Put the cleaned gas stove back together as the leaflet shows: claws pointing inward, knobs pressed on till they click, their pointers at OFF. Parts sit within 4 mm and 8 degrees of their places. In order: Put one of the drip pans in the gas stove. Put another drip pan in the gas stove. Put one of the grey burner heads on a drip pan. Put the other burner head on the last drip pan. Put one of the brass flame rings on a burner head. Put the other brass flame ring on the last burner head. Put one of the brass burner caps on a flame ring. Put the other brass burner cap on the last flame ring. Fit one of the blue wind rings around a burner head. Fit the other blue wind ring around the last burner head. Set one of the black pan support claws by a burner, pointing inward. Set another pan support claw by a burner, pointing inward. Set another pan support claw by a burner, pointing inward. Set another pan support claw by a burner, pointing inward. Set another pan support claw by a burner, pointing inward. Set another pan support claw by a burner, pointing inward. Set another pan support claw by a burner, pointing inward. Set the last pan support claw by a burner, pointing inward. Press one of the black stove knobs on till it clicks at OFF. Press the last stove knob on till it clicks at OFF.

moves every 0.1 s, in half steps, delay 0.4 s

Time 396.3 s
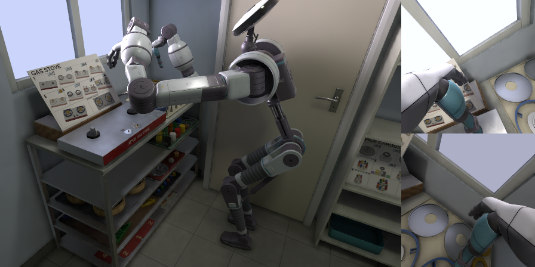C530 R422633699501600500405501531119t521486652i530630654m506630655e511670684 L397616618500600500595500468119t522514652i530370654m506370654e447611509

hold
B499502501
B497507505
B493514511
B489521516
B486527520
B484531522
B483533524
B483534525
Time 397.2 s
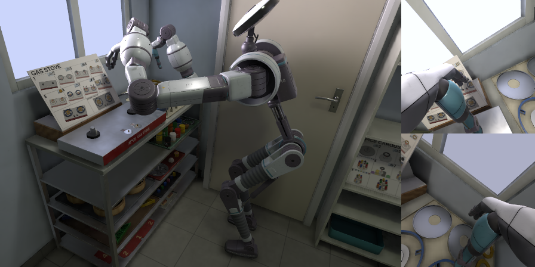C530 R420633692501600499404501529119t521486652i530630654m506630655e510670680 L397617611500600499596499470119t522514652i530370654m506370654e448611504

B483533525
B484531523
B486527521
B489522517
B492516512
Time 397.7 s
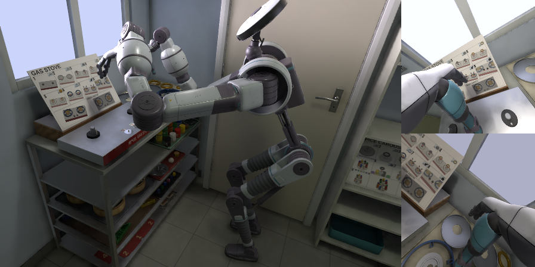C530 R415633656501600500402501521119t521486652i530630654m506630655e505670654 L399616574500600500598500479119t522514652i530370654m506370654e459611474

B496509506
hold
hold
hold
hold
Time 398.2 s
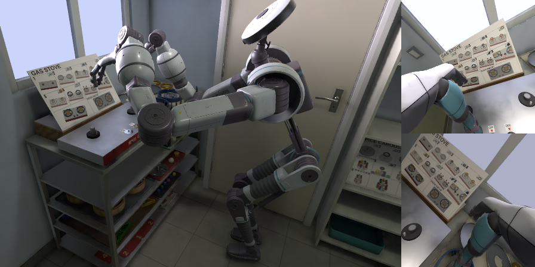C530 R414632631501600500401500515119t521486652i530630654m506630655e503669633 L402616548500600500599500485119t522514652i530370654m506370654e469611449

hold
hold
R500502500 L500502500
Re506498500 Le502498500
R500502502 L500502502
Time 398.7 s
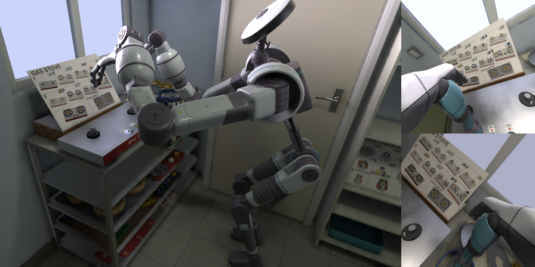C530 R413633631501600500401501515119t521486652i530630654m506630655e503670632 L402616548500600500599500485119t522514652i530370654m506370654e470611449

Re512492500 Le506488496
R500504500e516492497 Le508486494
R500500500e520486497 L500500498e510482494
Re522490497 L500508500e510486496
R500504500e524484497 Le512480494
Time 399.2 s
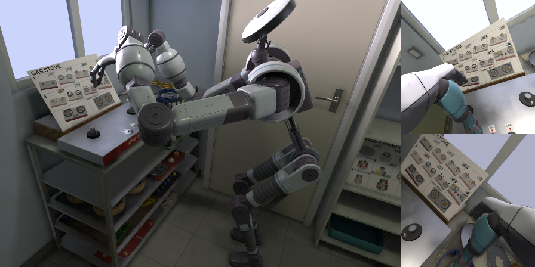C530 R413633631501600500401501515119t521486652i530630654m506630655e504669632 L402616548500600500599500485119t522514652i530370654m506370654e470610448

Re528482495 Le514476494
Re530478495 L500502500e516472493
Re532478495 Le516472493
R500504500e532476495 Le516472495
Re532474495 L500502500e518470495
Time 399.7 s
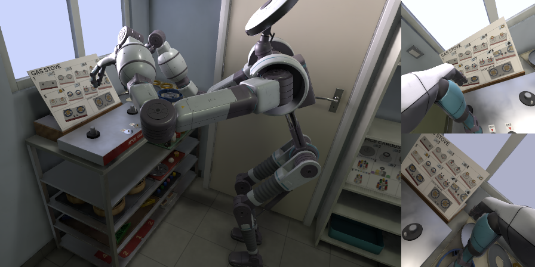C530 R413633631501600500401501515119t521486652i530630654m506630655e509666631 L402617548500600500599500485119t522514652i530370654m506370654e472606447

Re532472495 Le518470495
Re532470495 Le520470497
Re534468495 Le520468499
Re534466495 Le522464499
Re534464495 Le522462499
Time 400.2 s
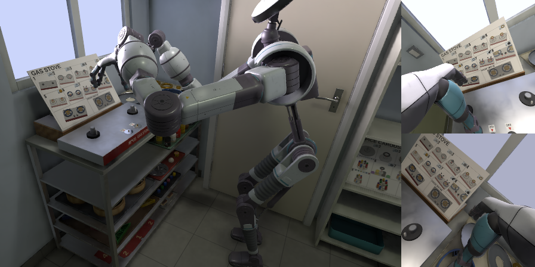C530 R413633631501600500401501515119t521486652i530630654m506630655e517659630 L402617548500600500599500485119t522514652i530370654m506370654e477598445

R500502500e534462493 L500500500e524462501
R500500500e532462493 Le522464503
R500498500e526468495 L500498500e520468503
Re520476495 L502502500e516478503
R500498500e514480498 Le512482504
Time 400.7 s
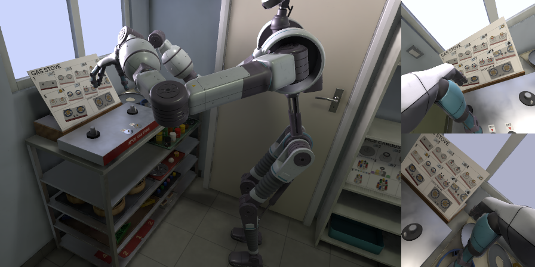C530 R413633631501600500401501515119t521486652i530630654m506630655e525651628 L402617548500600500599499485119t522514652i530370654m506370654e482589445

Re510484498 L500496500
R500494500 L500494500
hold
hold
hold
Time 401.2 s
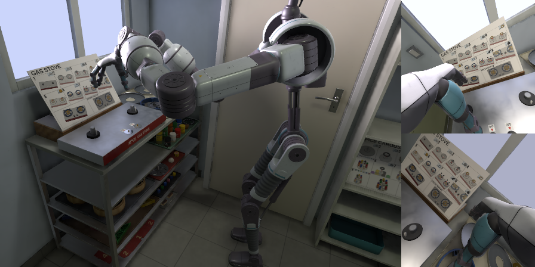C530 R413633631501600500401501515119t521486652i530630654m506630655e531643627 L402617548501600500599499485119t522514652i530370654m506370654e487581446

hold
hold
hold
B502501506
B505504517
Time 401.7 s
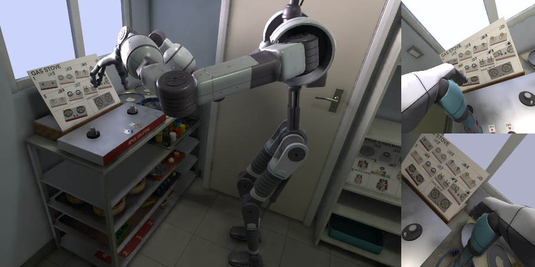C530 R413633631501600500401501515119t521486652i530630654m506630655e532642627 L402617548500600500599500485119t522514652i530370654m506370654e487580446

B508509532
B511514545
B514517556
B516519565
B518521571
B518523575
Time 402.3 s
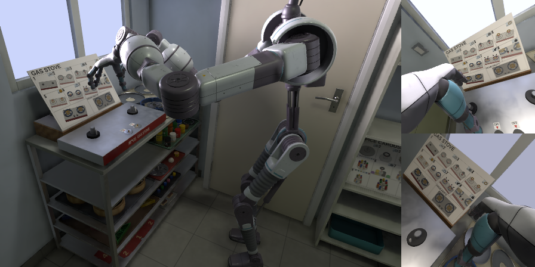C530 R408633622500600499401500510119t521486652i530630654m506630655e526642622 L401616538500600499599500490119t522514652i530370654m506370654e490580439

B518523577
B518522576
B518521572
B516520565
L500498504 B514517556
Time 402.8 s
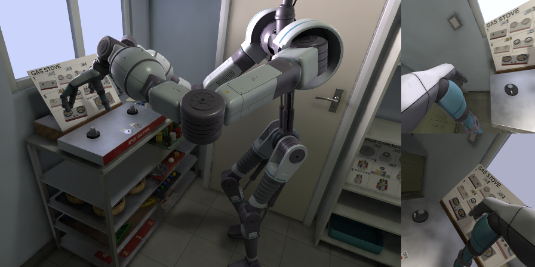C530 R387633562501600500401501486119t521486652i530630654m506630655e502642591 L400616479500600500599500514119t522514652i530370654m506370654e510580405

B511513545
B508509533
B504505519
hold
hold
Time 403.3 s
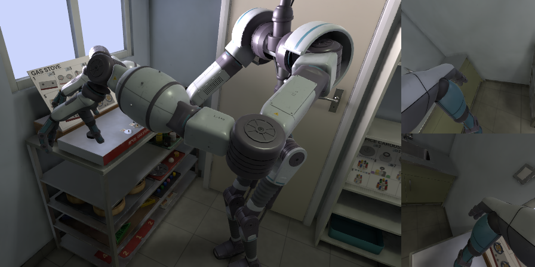C530 R380633496501600501408501462119t521486652i530630654m506630655e484642554 L414617419500600501592499538119t522514652i530370654m506370654e539580376

hold
hold
hold
hold
hold
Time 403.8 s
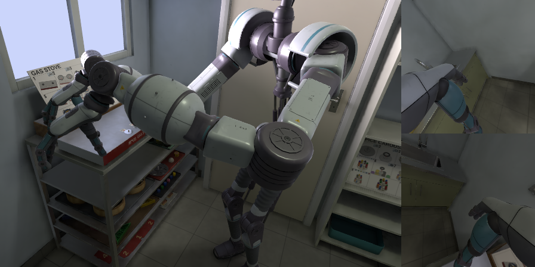C530 R382633480501600501410501456119t521486652i530630654m506630655e482642544 L420617405500600500590500544119t522514652i530370654m506370654e548580370

hold
hold
hold
R507488504t500501500i500499500m500499500e490496520 L517500492
R515478514500502500500t500504501i500496501m500495500e481494545 L539500484
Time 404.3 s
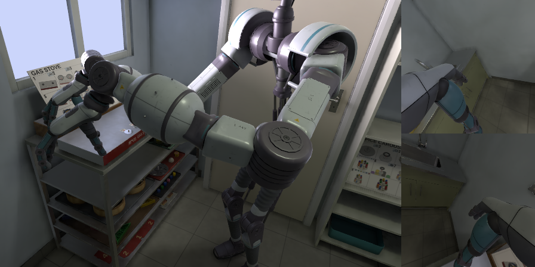C530 R382633480501600500410501456119t521486652i530630654m506630655e482642544 L420617405500600500590500544119t522514652i530370654m506370654e548580370

R529478540500510500500t500507501i500493501m500492500e483498577 L563498476
R543492566499516497500t500509501i500491501m500490500e502514578 L581500471
R546504587499522497500t500510500i500490500m500490500e524528566 L597498465
R541516598500524496500t500511500i500490500m500490500 L606500461
R535520604502526497500t500511500i500490500m500489500 L608498458
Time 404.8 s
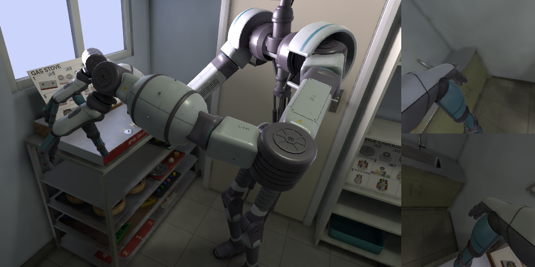C530 R383630481500600500410500457119t521488652i530628654m506629654e480641549 L424617404500600500590500544119t522514652i530370654m506370654e552580368

R529522607502526497500t500511500i500490500m500489500 L608500458
R525522609502526494500t500511500i500489500m500489500 L608502458
R521522611502526494500t500511500i500490500m500489500 L608500458e619470477
R516522612502526497500t500510500i500490500m500489500 L610500459
R514524611502526497500t500509500i500490500m500489500 L610500459
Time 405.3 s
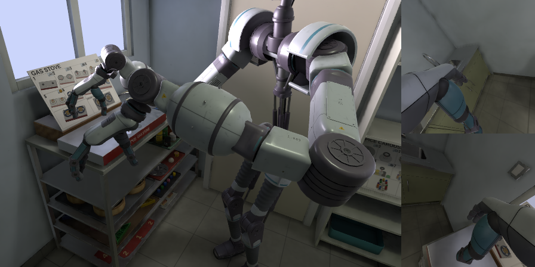C530 R394632504502600500403502475087t522504653i530612655m506612654e486648567 L449616395499600500590501544119t522514652i530370654m506370654e577579358

R513522613502526497500t500509500i500489500m500489500 L608498458
R511522612502526497500t500509500i500489500m500489500 L608500458
R508522612502526497500t500509500i500489500m500489500 L607500460
R507522611500528496500t500510500i500489500m500489500 L607500460
R506524613500528496500t500510500i500493500m500495500 L600500462
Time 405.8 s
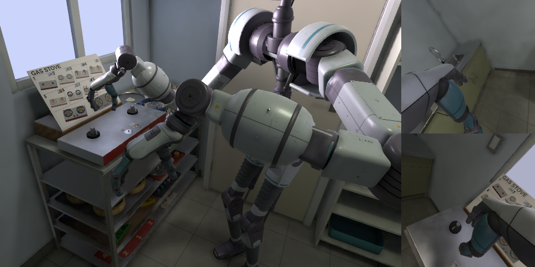C530 R399638532505600499400505498054t522520653i530595655m506594655e496654581 L477616384500600500590501544119t522514652i530370654m506370654e609572353

R504524612502526497500t500506500i500497500 L588500466
R504522612502526497500t501511497i500490497m500495498 L567500474
R501522613502526497500t499500500i500498500m500498500 L548502481
R497524612499526497500t499501500m500498500 L524502489
R498524610499526497500t500509497i500494498m500498499
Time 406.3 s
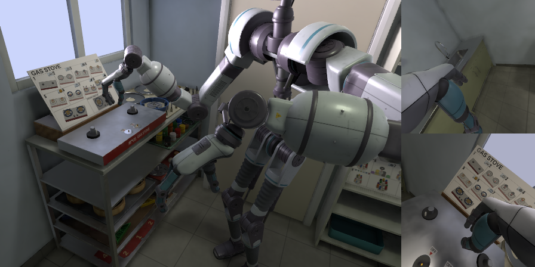C530 R401643561507600497403508522023t522534653i530578655m506578655e505657593 L506616373500600500590500544119t522514652i530370654m506370654e642559358

R498522610501526498500t500499500i500501500m500500501
R495522611501526498500t500501500i500499500m500499500
R495522611499526497500t501509498i500495498m500497499
R495522611499526497500t500498501i500503500m500501500e505490532
R493522610501526498500
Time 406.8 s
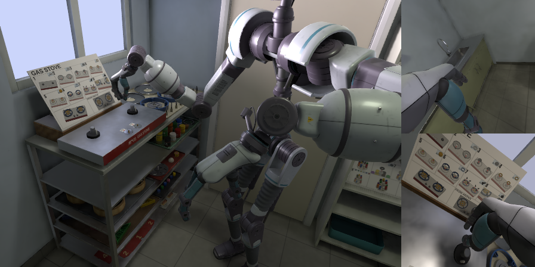C530 R402649591509599494411511544012t521541652i530573654m506575654e511658602 L517616369500600500590500544119t522514652i530370654m506370654e654552362

R491522611501526498500t499493502i500506502
R489522609499526497500
R486522610499526497500 L500500500
R486520610500526500500
R484522609500526500500
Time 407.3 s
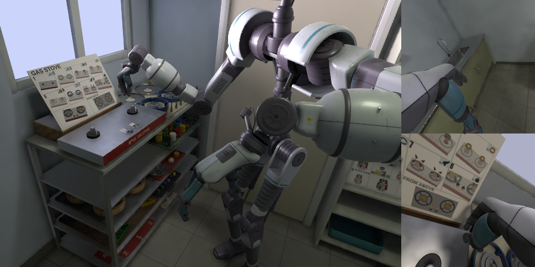C530 R401655620510599491424513564011t522543652i530574654m506575654e513656609 L517616369500600500590500544119t522514652i530370654m506370654e654552362

R482522610500526500500
R477520609500524500500
R476522608500524500500e469464533
R474522607500526500500
R470524605500526500500
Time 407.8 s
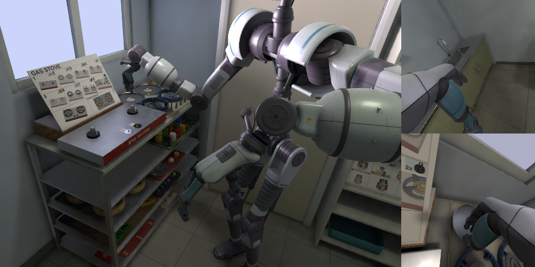C530 R397661649510599487442516580015t521540653i530576655m506576654e509651615 L517616369500600500590500544119t522514652i530370654m506370654e654552362

R467528600500524500500
R466534583500522500500
R470536561500518500500
R481532537502510501500
R491524518
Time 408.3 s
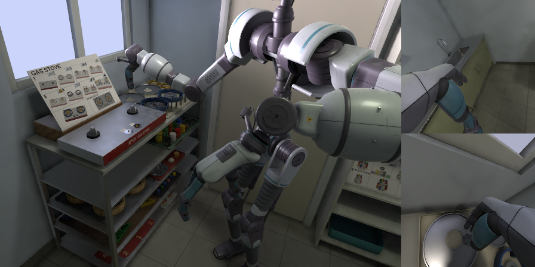C530 R391667677507598483462519590015t521540653i530576655m506576654e500641623 L517616369500600500590500544119t522514652i530370654m506370654e654552362

R495516504
R497508501
hold
R500502500
hold
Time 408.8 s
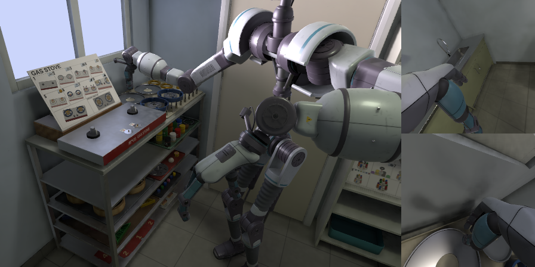C530 R385674692506598480474521594015t521540653i530576655m506576654e491632626 L516616369500600500590500544119t522514652i530370654m506370654e654552362

hold
hold
R499508502
R498516503
R498522503500502500500
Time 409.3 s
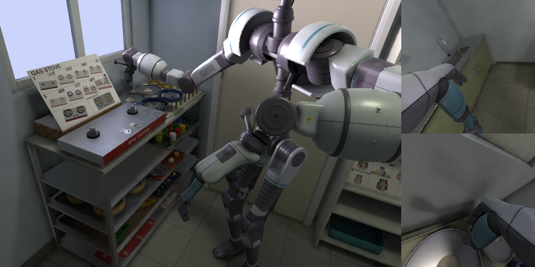C530 R384676692505598481473519594015t521540653i530576655m506576654e491632626 L517616369500600500590500544119t522514652i530370654m506370654e654552362

R498522503
R499524502
R500522500t500501500i500498500m500498500
R500518500t500505500i500495500m500495500
R500514500i500495500
R500508500t500504500i500495500m500495500
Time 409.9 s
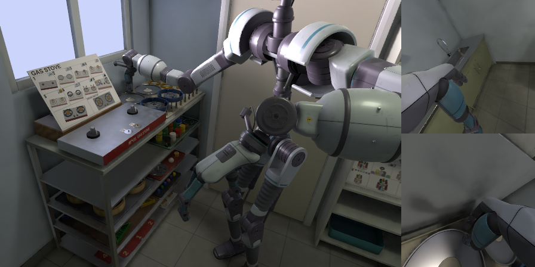C530 R384680693505598481474520595015t521540653i530576655m506576654e491632626 L517616369500600500590500544119t522514652i530370654m506370654e654552362

Rt500504500i500495500m500495500
Ri500497500m500495500
Rt500499500i500499500m500498500
Rt502517493i500489495m500495497
Rt505536483i499477489m501490494
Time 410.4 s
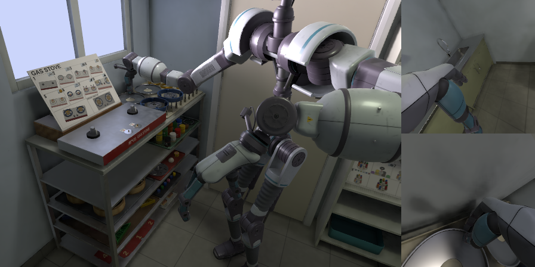C530 R384684693505598481474519595005t521545653i530570654m506571655e491632625 L517616369500600500590500544119t522514652i530370654m506370654e654552362

Rt507548473i499469483m501485491
Rm501486492
hold
Rm501486492
R500500500i499469483
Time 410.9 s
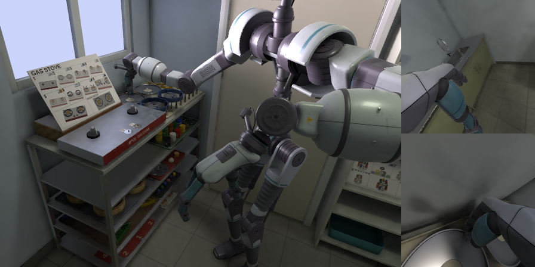C530 R384684693505598481474519595000t522548652i530566654m506566653e491633625 L517616369500600500590500544119t522514652i530370654m506370654e654552362

R500488500
R500470500
R500446500
R504428498
R517420485500496500500
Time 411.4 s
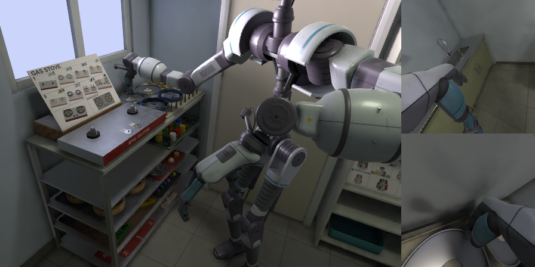C530 R384684693505598482474519595000t521549652i530566654m506566653e491633625 L517616369500600500590500544119t522514652i530370654m506370654e654552362

R535424468498494499500
R550440444497492498500
R557452427497488498500
R556466413497486498500e548546481
R551470407495488497500e542540479
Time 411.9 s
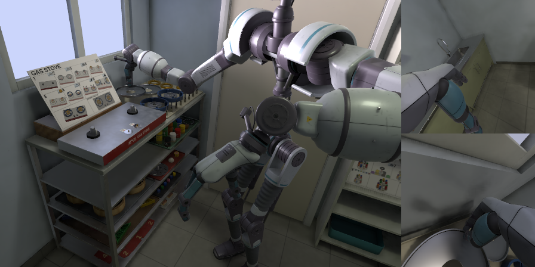C530 R386668691505598483473518594000t521549652i530566654m506566653e492633626 L516616369500600500590500544119t522514652i530370654m506370654e654552362

R541472400495488497500
R534476396495488497500
R523476394495488497500
R517476392496488495500
R508476391496486495500
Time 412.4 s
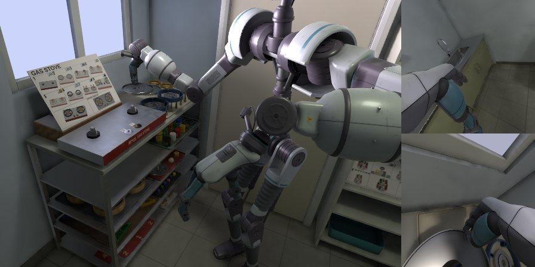C530 R400657670507598482463519591000t521549652i530566654m506566653e504644622 L517616369500600500590500544119t522514652i530370654m506370654e654552362

R501478388495486497500
R492482390495488497500
R488488390497488498500e481506464
R478502393497488498500e482506462
R473518402497488498500e484506459
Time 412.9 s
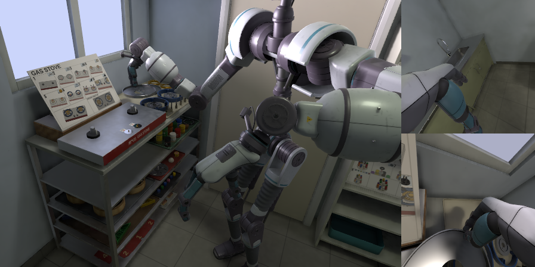C530 R405650642510598482453520586000t521549652i530566654m506566653e508651613 L517616369500600500590500544119t522514652i530370654m506370654e654552362

R477538428497492498500e498510463
R487554461497496498500e512514474
R495552485
R498534496497498501500
R499516502
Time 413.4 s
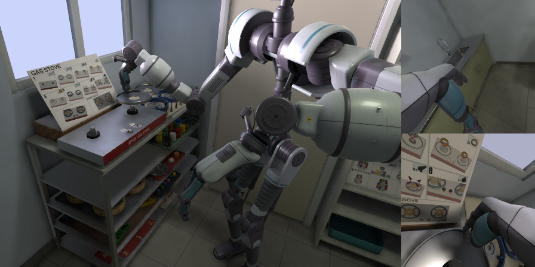C530 R401651615513598482445522580000t521549652i530566654m506566653e504654603 L517616369500600500590500544119t522514652i530370654m506370654e654552362

R500508500
R500504500
hold
hold
hold
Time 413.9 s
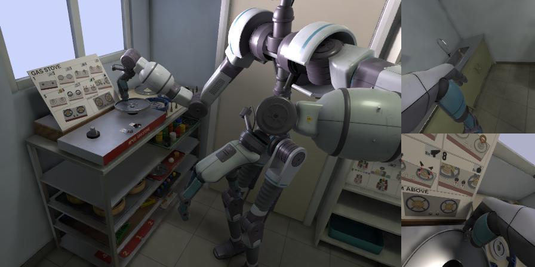C530 R399660612514597481444523579000t521549652i530566654m506566653e507656599 L517616369500600500590500544119t522514652i530370654m506370654e654552362

hold
R501502498504500505500
R499506497508500510500
R501508498511500512500
R500510500510500511500
R500516500505500508500
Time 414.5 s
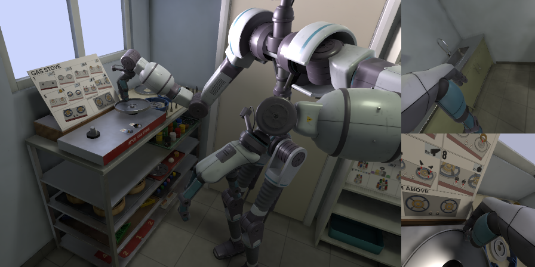C530 R399661612513597482443523579000t521549652i530566654m506566653e508657599 L517616369500600500590500544119t522514652i530370654m506370654e654552362

R500522500
R500522500
R500518500
Rt508546474m500486493
R500502500
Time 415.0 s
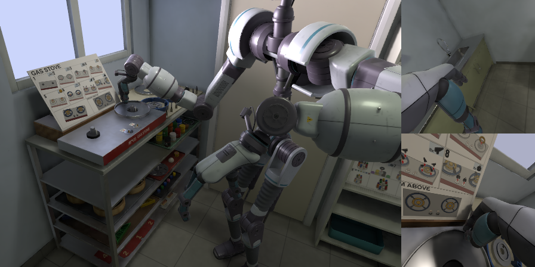C530 R399664612504599489442511581000t521549652i530566654m506566653e514659599 L517616369500600500590500544119t522514652i530370654m506370654e654552362

hold
hold
R500500500502500501500t504525490i499483493m502493497
Rt499500500i500499500m501500500
Rt500499500i500501500
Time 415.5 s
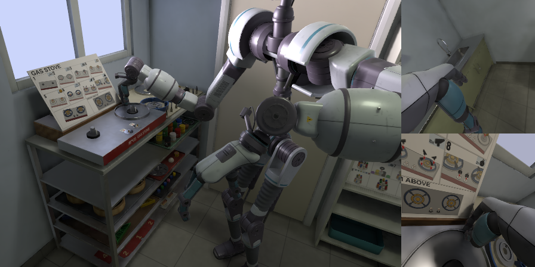C530 R399667612504599489442512581000t521549652i530566654m504566653e516660598 L517616369500600500590500544119t522514652i530370654m506370654e654552362

R500498500m500501500
Rt500501499i500501499
Rt500500499m499501499
Rt500496499i500505499m499505499
Rt501494500i500507500m501507500
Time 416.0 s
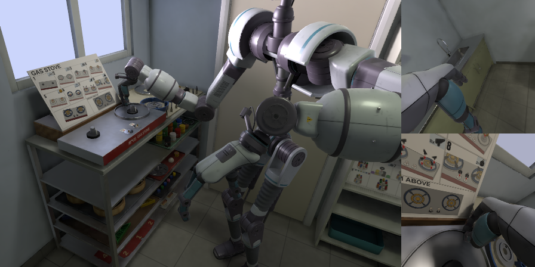C530 R399668612504599489442511581001t521546653i530568655m504567654e516660598 L517616369500600500590500544119t522514652i530370654m506370654e654552362

Rt501495501i500505501m502506501
Rt500498501
Rt500500501
hold
hold
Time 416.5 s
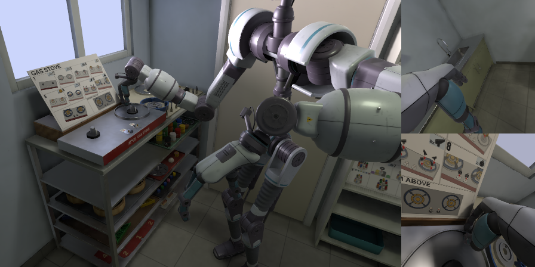C530 R399667612504599489442511581011t521542652i530573654m504573653e516660598 L517616369500600500590500544119t522514652i530370654m506370654e654552362

hold
E493499
E473497
E443494
E409491
E379488
E358486
E347485
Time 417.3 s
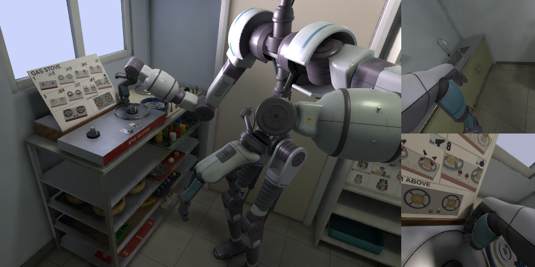C530 R399667612504599489442511581013t521541653i530574654m505575654e516660598 L517616369500600500590500544119t522514652i530370654m506370654e654552362

E349485
E361486
E385488
E417491
hold
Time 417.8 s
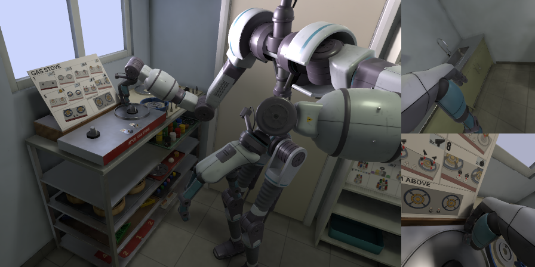C530 R399667612504599489442511581013t521541653i530574654m505575654e516660598 L517616369500600500590500544119t522514652i530370654m506370654e654552362

hold
hold
hold
hold
hold
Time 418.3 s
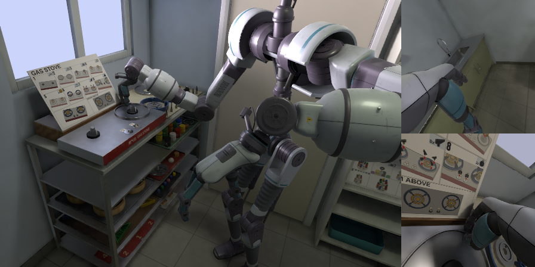C530 R399667612504599489442511581013t521541653i530574654m505575654e516660598 L517616369500600500590500544119t522514652i530370654m506370654e654552362

hold
R500496500
R500492500t500499500i500501500m501501500
R503484507
R508478517499496498500
R513478536499484498500
R515484554499474498500
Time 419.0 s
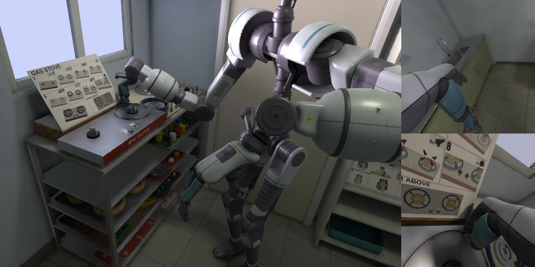C530 R399667612504599489442511581013t521541653i530574654m505575654e516660598 L517616369500600500590500544119t522514652i530370654m506370654e654552362

R512492567499468498500
R506498572499464498500
R502504576499464498500
R497506574499464498500
R496506572499464498500
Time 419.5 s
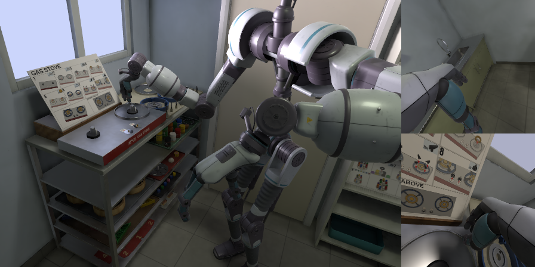C530 R401663619506599490434512574015t521540653i530575655m506576654e517659605 L517616369500600500590500544119t522514652i530370654m506370654e654552362

R493508572500462500500
R492508573500462500500
R492508573500464500500
R489506573499464498500
R488508571499464498500
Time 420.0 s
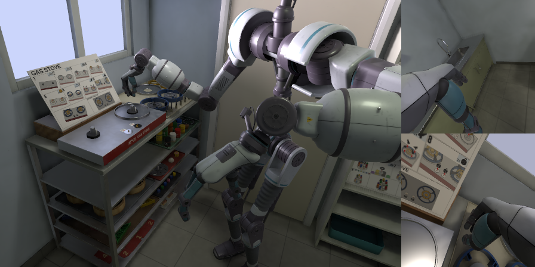C530 R402663638511599491414514548015t521540653i530575655m506576654e521653621 L517616369500600500590500544119t522514652i530370654m506370654e654552362

R486506572500464500500
R488508571502462499500
R487508570502462499500
R487506570502464499500
R488506571502464499500
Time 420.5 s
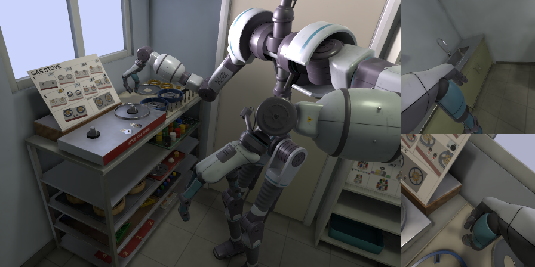C530 R399665657515599496403516516015t521540653i530575655m506576654e521644635 L517616369500600500590500544119t522514652i530370654m506370654e654552362

R488506571502464499500
R489508570502464499500
R489510570502462499500
R488512568502462499500
R490516567502464499500
